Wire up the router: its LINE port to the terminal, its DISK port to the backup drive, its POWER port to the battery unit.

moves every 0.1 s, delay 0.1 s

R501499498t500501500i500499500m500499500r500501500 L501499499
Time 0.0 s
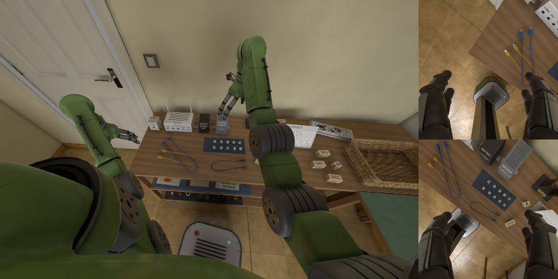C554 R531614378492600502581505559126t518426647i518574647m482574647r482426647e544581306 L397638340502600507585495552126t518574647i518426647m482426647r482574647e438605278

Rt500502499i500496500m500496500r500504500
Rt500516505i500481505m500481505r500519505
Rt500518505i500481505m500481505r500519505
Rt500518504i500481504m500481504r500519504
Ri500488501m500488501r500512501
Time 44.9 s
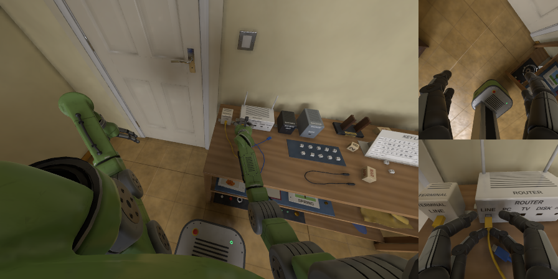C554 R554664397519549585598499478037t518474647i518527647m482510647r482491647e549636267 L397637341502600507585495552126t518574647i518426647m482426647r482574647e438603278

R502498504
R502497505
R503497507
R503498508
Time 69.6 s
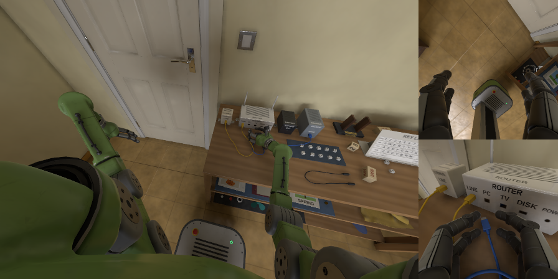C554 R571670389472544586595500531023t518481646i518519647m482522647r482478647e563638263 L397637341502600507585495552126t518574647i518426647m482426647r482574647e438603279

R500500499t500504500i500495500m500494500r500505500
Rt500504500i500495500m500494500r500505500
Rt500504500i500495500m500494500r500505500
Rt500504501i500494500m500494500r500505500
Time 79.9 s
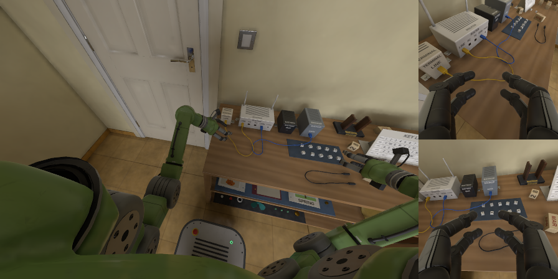C554 R643623315509561579598509482036t518474647i518526647m482520647r482481647e576625241 L525645368574565518531491405047t518532646i518468646m482468646r482532646e462625284

R505488461500494494500 L548513479507514494500
R504490467500495495500 L541511481506512495500
R502493476500496497500 L532509485504510496500
R500496487 L517505491502506497500
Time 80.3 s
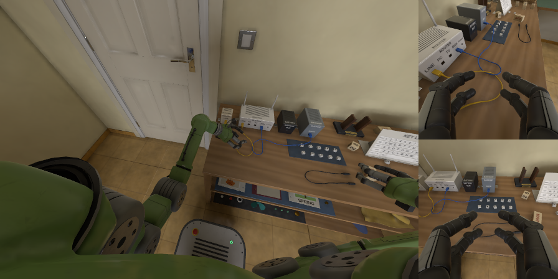C554 R645619299508560580599501490036t518474647i518526647m482520647r482481647e576622236 L546651359582557508510499400047t518532646i518468646m482468646r482532646e467628284

L505501497
Re506507501 Le500515501
Le500515501
Le500512501
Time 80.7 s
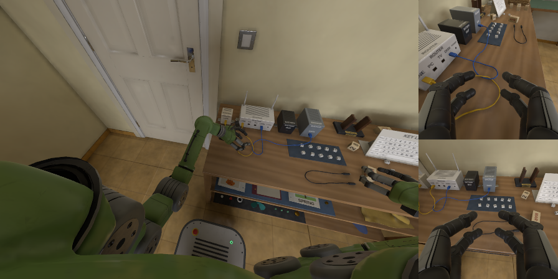C554 R645618298507560580600500490036t518474647i518526647m482520647r482481647e578623236 L547651359583556507508500400047t518532646i518468646m482468646r482532646e468629284

Le500511501
Le500512501
R499498499500500499500 Le500512501
L498499499
R499499500
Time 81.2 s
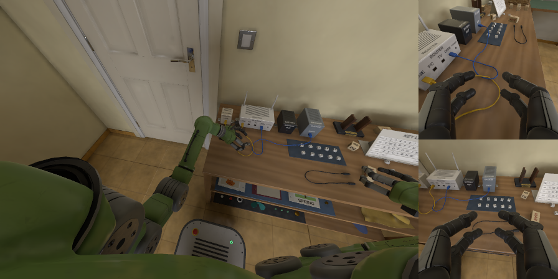C554 R645618298508560579600500490036t518474647i518526647m482520647r482481647e578624236 L547651359583556507508500400047t518532646i518468646m482468646r482532646e468629284

hold
L499499499
hold
Le500512501
Le500511501
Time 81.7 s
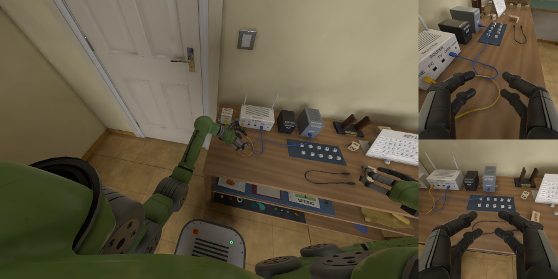C554 R645618298508560579600500490036t518474647i518526647m482520647r482481647e578624236 L547651359583556507508500400047t518532646i518468646m482468646r482532646e467629284

hold
B500498500
B500494500
B499487500
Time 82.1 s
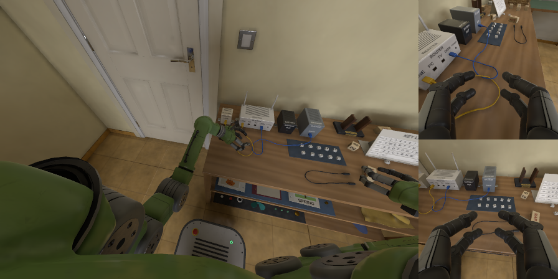C554 R645618298508560579600500490036t518474647i518526647m482520647r482481647e578624236 L547651359583556507508500400047t518532646i518468646m482468646r482532646e468631284

B499479500
B499472500
B499465500
B499459500
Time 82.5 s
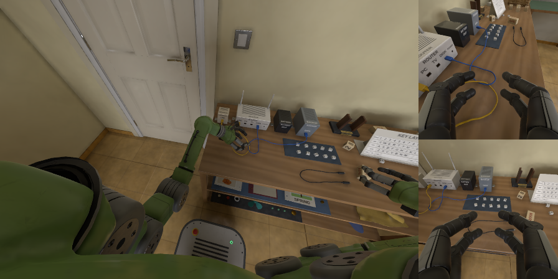C554 R646618298508560579600499490036t518474647i518526647m482520647r482481647e579624236 L547651358583556507508500400047t518532646i518468646m482468646r482532646e469631284

B498454500
B498449499
B498445499
B498441500
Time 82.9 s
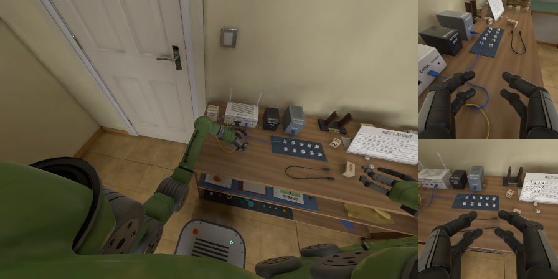C554 R645618298508560579600500490036t518474647i518526647m482520647r482481647e578624236 L547651358583556507508500400047t518532646i518468646m482468646r482532646e468631284

B498438500
B498435500
B498433500
B497432500
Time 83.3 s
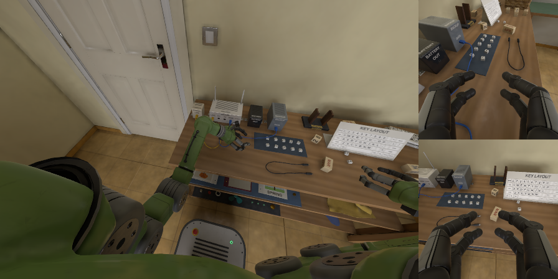C554 R645618298508560579600500490036t518474647i518526647m482520647r482481647e578624236 L547651359583556507508500400047t518532646i518468646m482468646r482532646e468631284

B497433499
B497433499
B498435500
B498437500
